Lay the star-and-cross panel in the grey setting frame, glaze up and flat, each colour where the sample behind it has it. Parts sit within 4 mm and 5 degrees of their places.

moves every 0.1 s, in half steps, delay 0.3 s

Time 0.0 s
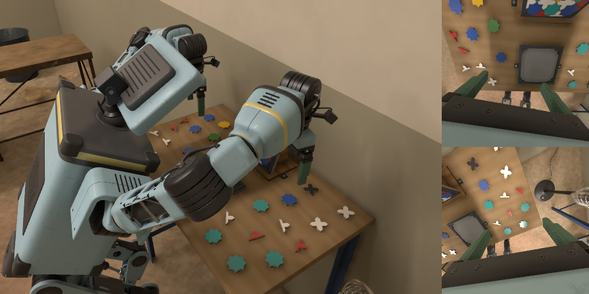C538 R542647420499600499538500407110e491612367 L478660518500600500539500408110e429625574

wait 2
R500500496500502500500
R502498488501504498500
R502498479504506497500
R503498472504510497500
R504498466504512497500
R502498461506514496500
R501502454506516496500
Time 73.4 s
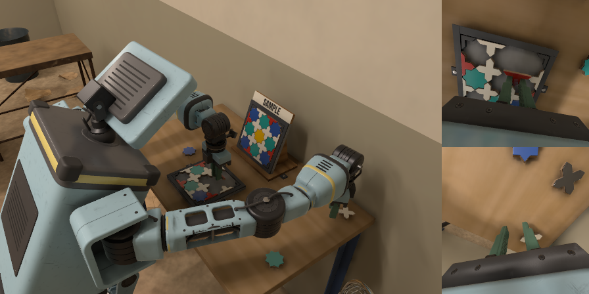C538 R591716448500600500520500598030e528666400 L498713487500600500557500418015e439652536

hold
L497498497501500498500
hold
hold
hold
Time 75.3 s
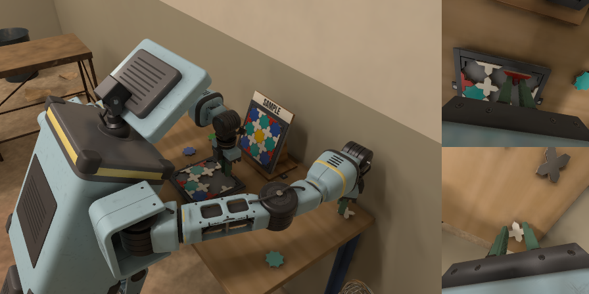C538 R597717452500600500520500598030e535666406 L504714491500600500557500418015e447652542

R500508500500498500481 L498510499498500499511
hold
hold
hold
hold
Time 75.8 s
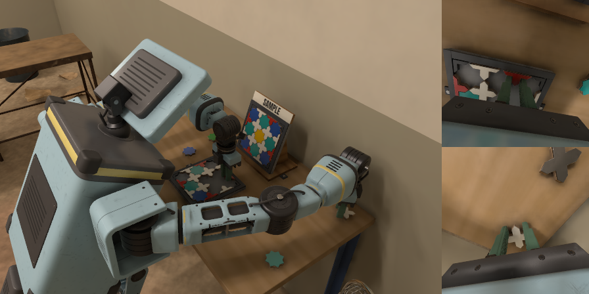C538 R597722452500600500519500598030e535669405 L505719491500600500557500418025e448655542

hold
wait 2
R500498500500500500495 L502498501
R500488500500500500504 L502486501
R497474500500502500500 L499474504
R486460504500512500500 L495470522500502500500
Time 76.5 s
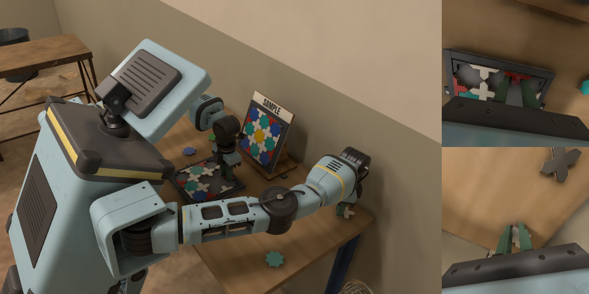C538 R597722452500600500519500598015e535669405 L505719491500600500557500418026e448655542

R470456511500524500500 L490474546502506501540
R445468522500538500500 L487484569500510500540
R422484529499548502500 L483496587500510500540
R408496533500558503500e505506460 L481500598500510500527e449498549
R404498535500564503500e503504471 L480500603500512500500e448494548
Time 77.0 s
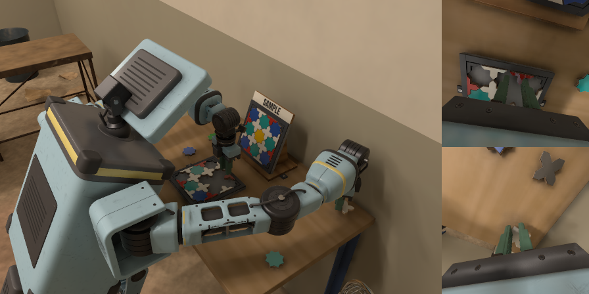C538 R594714453500600500528500596015e536666402 L504713496500600500555500417026e445652545

R403500536500568503500e501506486 L480500603500512500500
R401500538500568503500 L480502603502512501500
R403500536500568503500 L482500607502512501500
R403502536500566503500 L481500604500510500500
R401502538500566503500 L480500603501510498500
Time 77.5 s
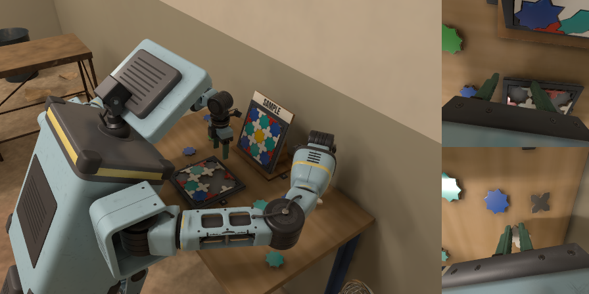C538 R567712463501600500578500562015e537668392 L498712525500600500545500411067e428653560

R400500536499568502500 L480500606501512498500e458502522
R400500536499568502500 L480500606500512500500e463498519
R403502536500568503500e496502536 L481500604500510500500
R404504535500568503500 L480500603502510501500
R403498536500568500500 L480498606503512500500
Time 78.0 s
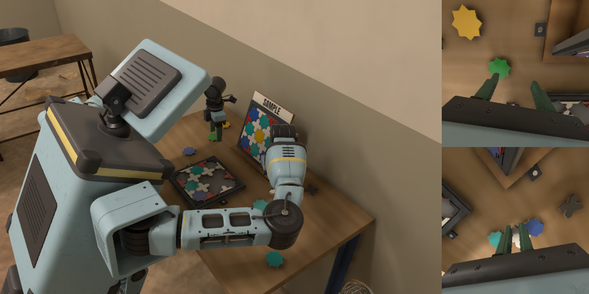C538 R544712471500600500599500510015e537670395 L493712551500600500536500407067e418655566

R403500536499568502500 L480502603501512498500
R405502536500566503500 L482504600500512500500
R416506532502560501500 L484510588502512501500
R434508523500552500500e487500541 L488516568502510501500e507506498
R453508516499538502500 L492516548501508498500e506504499
